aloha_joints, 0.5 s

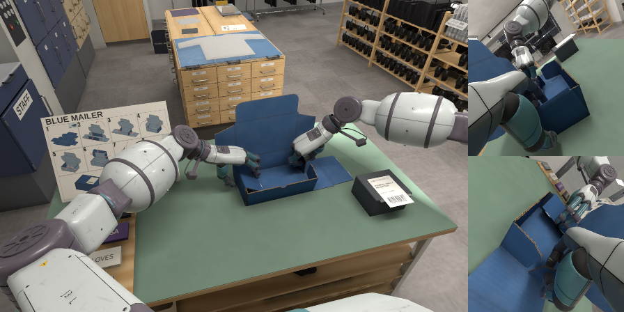R joints 90 41 -81 82 100 -49 -70, 804 -122 857, 30 2 -95, -6 100 0, 0, tips 23 47 132, 28 65 136, 9 56 79. L joints 85 42 -75 80 120 -52 -74, 766 103 866, 8 -28 -96, -4 96 -29, 65, tips 22 -24 153, 30 -109 154, 6 -109 154. Torso joints 481. Base. Camera 89 253 1535, 76 -14 -64, -21 -98 -3
[1.482, 0.736, -1.315, 1.389, 2.101, -0.905, -1.284, 0.54, 0.022, -0.024, 0.153, 0.030, -0.109, 0.154, 0.006, -0.109, 0.154, 1.573, 0.717, -1.412, 1.434, 1.754, -0.853, -1.228, 0.00, 0.023, 0.047, 0.132, 0.028, 0.065, 0.136, 0.009, 0.056, 0.079, 0.481, 0.000, 0.000, 0.000]

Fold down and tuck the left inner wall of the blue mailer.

[1.596, 0.691, -1.468, 1.392, 1.867, -0.931, -1.055, 0.39, 0.022, -0.024, 0.153, 0.030, -0.095, 0.154, 0.006, -0.096, 0.155, 1.577, 0.707, -1.414, 1.418, 1.751, -0.858, -1.229, 0.00, 0.026, 0.062, 0.124, 0.032, 0.048, 0.124, 0.009, 0.056, 0.079, 0.480, 0.000, 0.000, 0.000]
